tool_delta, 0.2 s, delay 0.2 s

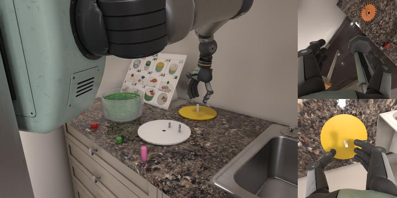R 227 298 938, -9 99 12, -59 -15 80, 47, tips 0 -39 145, 23 25 147, 0 25 147, -23 25 146. L -490 177 914, -2 100 0, 98 2 -20, 109, tips 0 64 145, 23 -63 147, 0 -62 147, -23 -63 147. Base. Camera 386, -1 31 95, 100 2 0

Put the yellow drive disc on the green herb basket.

R496497505500499501484t500515499i500496500m500496500r500496500 L500499500500500500501t500500500i500500500m500499500r500499500 B500500500
